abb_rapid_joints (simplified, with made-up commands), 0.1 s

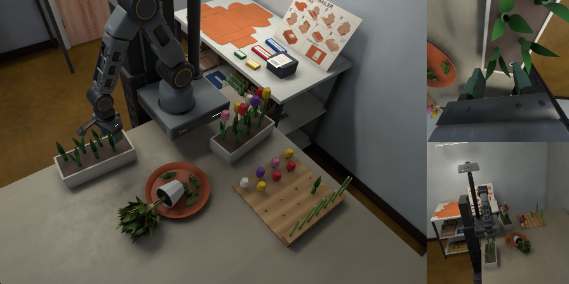R joints 88 14 138 0 28 -18, 69 -299 155, 0 1 -100, -94 -33 0, 54. Torso joints 516. Base. Camera 895 -476 1058, -49 41 -77, 59 81 5
MoveAbsJ [88.3,14.3,138.0,0.2,28.0,-17.9], v10, fine, tool0;
g_MoveTo 54.5;
Set_torso [516.0];
Set_base [0.0,0.0,0.0];

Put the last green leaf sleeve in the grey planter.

MoveAbsJ [88.3,12.4,138.0,0.2,29.9,-17.9], v80, fine, tool0;
